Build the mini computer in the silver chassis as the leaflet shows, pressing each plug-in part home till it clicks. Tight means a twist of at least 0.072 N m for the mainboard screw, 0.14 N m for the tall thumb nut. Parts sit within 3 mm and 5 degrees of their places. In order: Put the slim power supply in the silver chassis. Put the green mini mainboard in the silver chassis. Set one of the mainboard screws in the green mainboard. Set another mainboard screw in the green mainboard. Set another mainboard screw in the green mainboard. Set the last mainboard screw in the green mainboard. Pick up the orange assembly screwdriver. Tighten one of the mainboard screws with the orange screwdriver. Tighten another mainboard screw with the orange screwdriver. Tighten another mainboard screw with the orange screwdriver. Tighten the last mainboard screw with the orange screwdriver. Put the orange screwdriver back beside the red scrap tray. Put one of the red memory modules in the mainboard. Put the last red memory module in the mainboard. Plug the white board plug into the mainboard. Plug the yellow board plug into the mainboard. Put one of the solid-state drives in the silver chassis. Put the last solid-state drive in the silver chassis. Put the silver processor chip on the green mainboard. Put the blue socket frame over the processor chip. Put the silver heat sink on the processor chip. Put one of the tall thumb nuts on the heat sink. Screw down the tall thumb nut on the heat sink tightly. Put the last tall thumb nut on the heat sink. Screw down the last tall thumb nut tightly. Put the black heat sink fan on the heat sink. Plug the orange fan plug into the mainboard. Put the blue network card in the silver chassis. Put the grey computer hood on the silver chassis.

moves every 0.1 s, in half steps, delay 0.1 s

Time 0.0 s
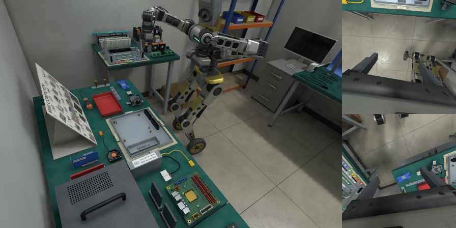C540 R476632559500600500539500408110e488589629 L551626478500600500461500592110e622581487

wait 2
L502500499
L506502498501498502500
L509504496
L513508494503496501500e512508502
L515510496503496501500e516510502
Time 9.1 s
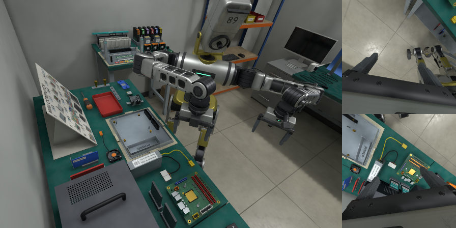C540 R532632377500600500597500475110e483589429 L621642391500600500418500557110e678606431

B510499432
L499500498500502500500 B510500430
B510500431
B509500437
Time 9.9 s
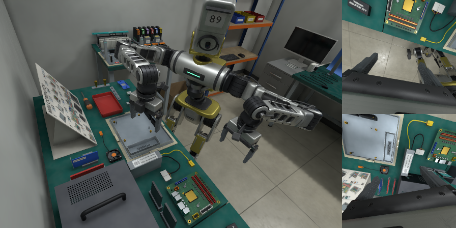C540 R491632388500600500582500443110e462589454 L579642371500600500442500582110e647606389

R504500498 L504500500500498500500
B500500500
B501500497
B501500494
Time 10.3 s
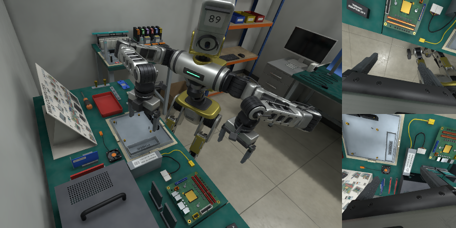C540 R490632389500600500582500443110e462589454 L579642371500600500442500582110e646606388

R500500500 B501500493
B501500492
B501500491
L500500500 B502500490
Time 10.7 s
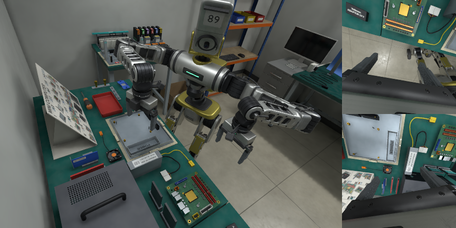C540 R488632390500600500581500441110e461589456 L576642370500600500444500583110e643606386

B502500488
B502500487
B502500486
B502500485
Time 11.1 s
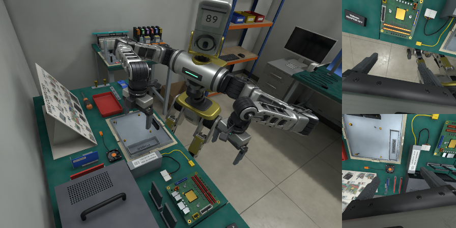C540 R483632392500600500578500438110e460589459 L571642369500600500447500585110e639606382

B502500485
B502500484
B502500483
B502500483
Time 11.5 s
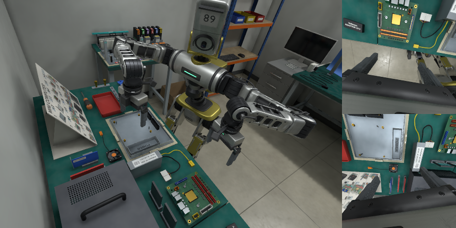C540 R478632395500600500575500434110e458589464 L564642367500600500452500588110e633606378

B503500483
B503500482
B503500482
B502500483
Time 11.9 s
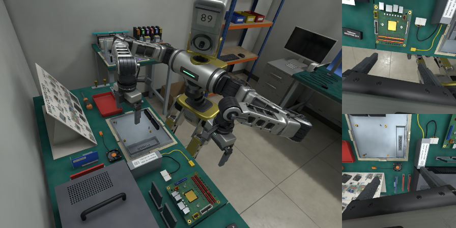C540 R473632399500600500572500430110e456589468 L557642366500600500457500590110e626606373

B502500483
B502500483
B502500484
B502500484
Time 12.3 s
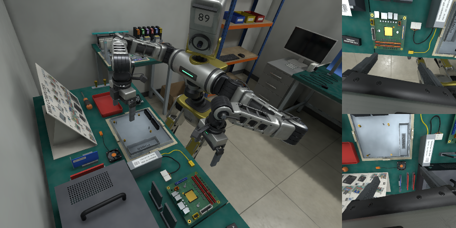C540 R468632403500600500568500427110e455589473 L551642366500600500461500592110e620606369

B502500485
B502500486
B502500487
B502500488
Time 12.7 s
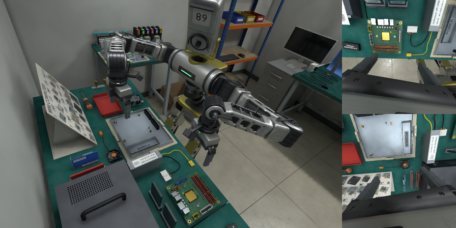C540 R464632406500600500565500424110e454589477 L545642366500600500465500594110e614606366

B502500489
B501500491
B501500492
B501500493
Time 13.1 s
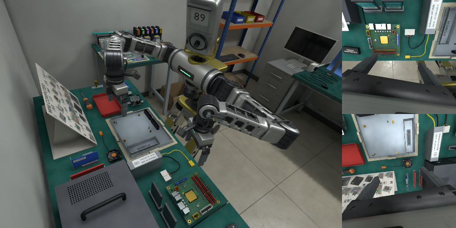C540 R461632409500600500562500422110e453589479 L541642366500600500468500595110e610606364

B501500495
B501500497
B500500498
hold
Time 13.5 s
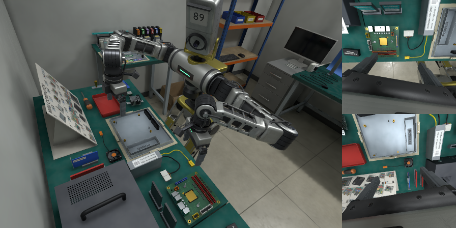C540 R460632409500600500561500421110e453589480 L539642366500600500469500595110e609606363

hold
hold
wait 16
B500500497
B500500486
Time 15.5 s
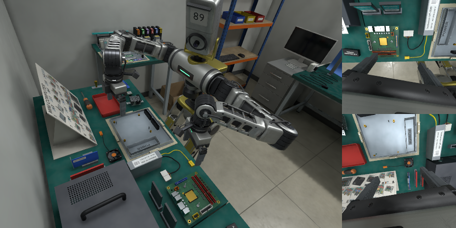C540 R460632410500600500561500421110e453589481 L539642366500600500469500595110e608606363

B500500471
L498500501 B500500463
B500500468
R500500500 B500500484
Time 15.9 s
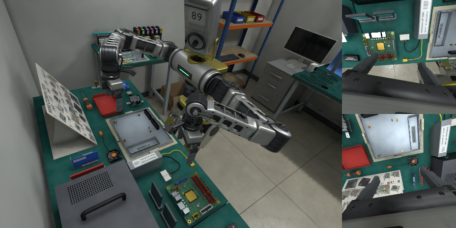C540 R454632418500600500554500416110e453589490 L529642368500600500477500597110e597606359

hold
hold
hold
R500500500
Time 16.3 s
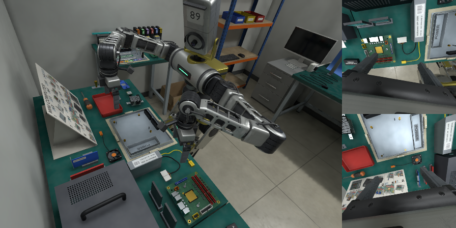C540 R453632419500600500553500415110e453589491 L528642368500600500479500598110e596606358

hold
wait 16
R497502523500502500500 L482514503500494500460
R494506551500504500500 L463530510500488500460
R488508577500506500500 L442544516500482500474
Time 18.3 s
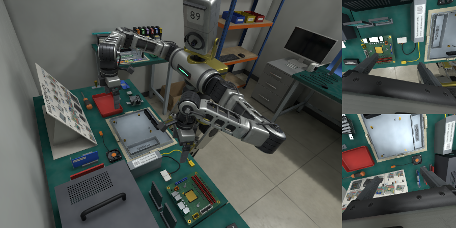C540 R453633423500600500552500415110e451589496 L525644368500600500476500597077e593606357

R486510593500508500500 L429552517500478500500
R485510602500510500500 L423558518500476500500
R485510607502510499500 L421560519499476503500
R485510607502508499500 L425558517499478503500
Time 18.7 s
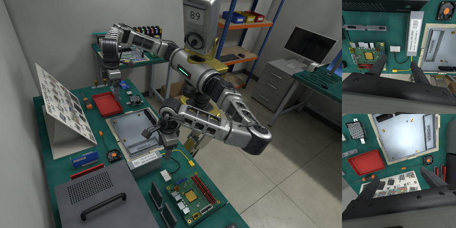C540 R450635443499600499547500412110e445591517 L510656372501600500460500592066e577607355

R485512607502508499500e498510607 L433552516500480500500
R485512607502510499500 L450538511500484500500
R484510605502510499500 L468524507499490503500
R484510605500508500500 L486510504
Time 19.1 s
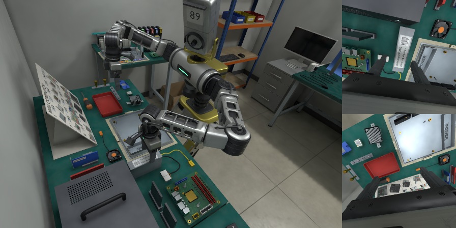C540 R446637466500600500541500409110e445594540 L497666375501600500448500585066e566609355

R484510605500508500500 L496502502500498500500
R485512607502510499500
R486512604502510499500
R486510600502508499500
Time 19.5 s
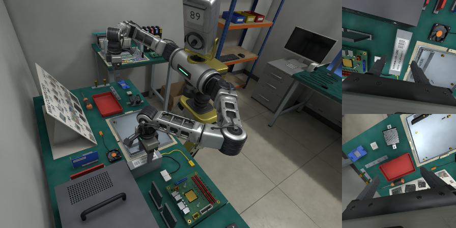C540 R443640489500600500534500406110e453601562 L496666375500600500447500585066e565610356

R489510590502506499500
R492508567502506499500
R494504542500504500500
R495500519
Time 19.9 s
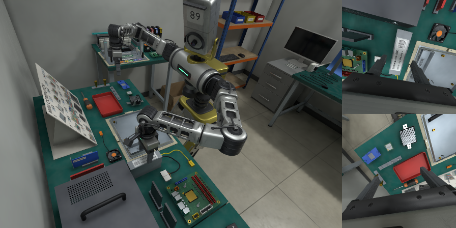C540 R440642506500600500530500405110e461606574 L496666375500600500447500585066e565610356

R498500505
hold
hold
L500520500
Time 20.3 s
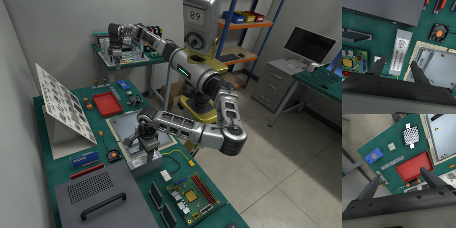C540 R440642508500600500530500405110e461606574 L496666375500600500447500585066e565610356

L500542500e502506499
L500558500
L499560498
L502550499
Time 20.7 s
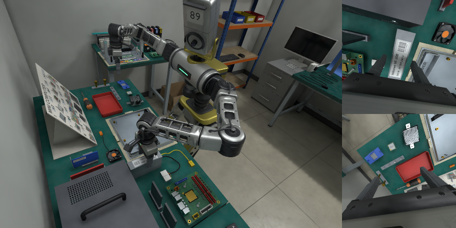C540 R440642508500600500530500404110e461606574 L496677375501600500447500585066e564613356

L502534499
L500518500
hold
hold
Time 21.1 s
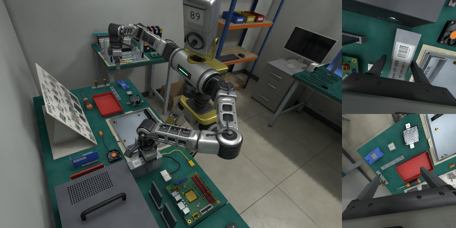C540 R440642508500600500530500404110e461606574 L496682375500600500447500585066e564615356

L500500500502500499460
L500500500502500499460
L500500500500500500460
L501500502500500500460
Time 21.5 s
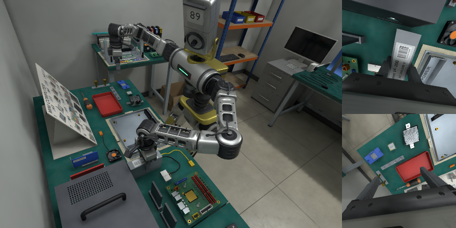C540 R440642508500600500530500404110e461606574 L496682375501600501447500585040e564615356

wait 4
L503480501498498501500
L502462506
L496450517
L496448530
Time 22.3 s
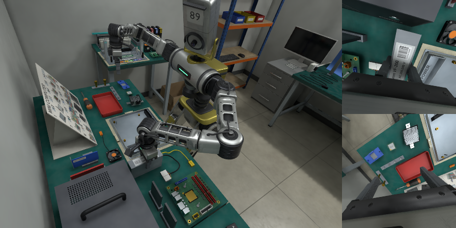C540 R440642508500600500530500404110e461606574 L496678376501600500446500584040e564613356

L492456547
L490466559
L490472568
L489470570e459480511
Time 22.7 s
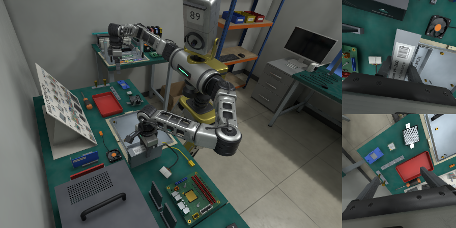C540 R440642508500600500530500404110e461606574 L495670387500600500446501584040e559610357

Re503492501 L490470572
L491472571
L490490563
L492512551
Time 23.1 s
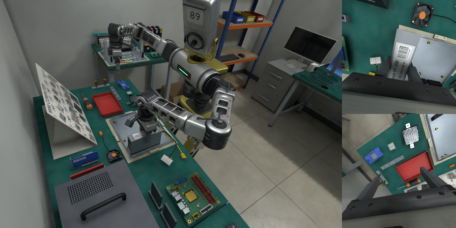C540 R440641508500600500530500404110e461605574 L492665402500600499446501584040e549607360

L496526530
L500526511
L502514499501500502500
hold
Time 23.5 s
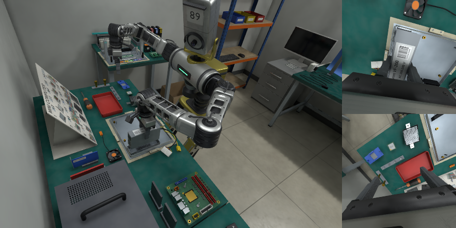C540 R440642508500600500530500405110e461605574 L491671408500600500446500584040e546610361

L500494500
hold
hold
hold
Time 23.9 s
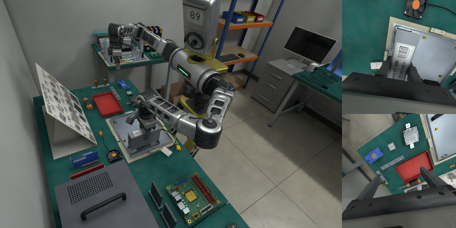C540 R440642508500600500530500404110e461605574 L491671407500600500446500584040e546610361

hold
L500502500501500497500
L500510500502500495500
L500512500
L500508500
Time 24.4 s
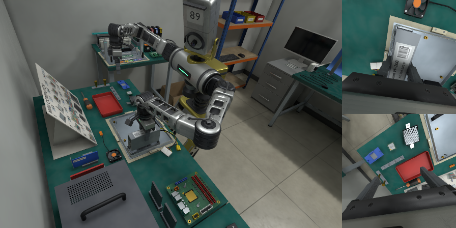C540 R440642508500600500530500404110e461605574 L491673407502600501446500584040e546611361

L500502500
hold
hold
hold
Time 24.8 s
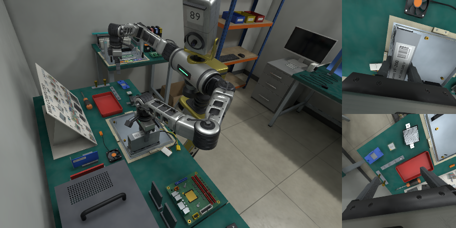C540 R440642508500600500530500404110e461605574 L491674407502600501446500584040e545612361

L500504500
L500512500
hold
L500498500
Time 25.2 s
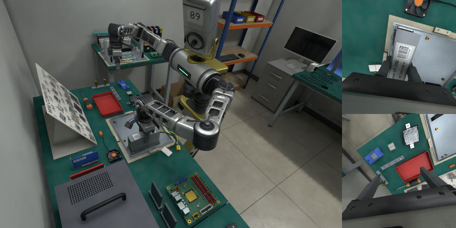C540 R440642508500600500530500404110e461605574 L491677407502600501446500584040e545613361

hold
hold
hold
L501506502
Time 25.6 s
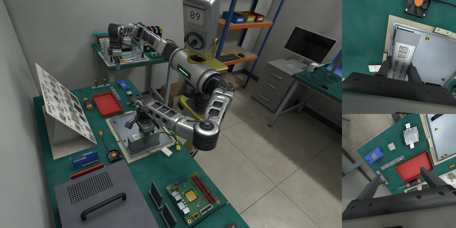C540 R440642508500600500530500404110e461605574 L491676407502600501446500584040e545613361

L501514502
L502516499
L500512500
L500506500
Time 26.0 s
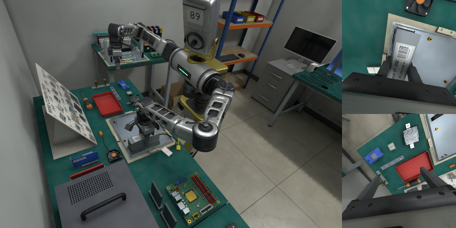C540 R440642508500600500530500404110e461605574 L491680407501600501446500584040e545615361

hold
hold
hold
L500498500
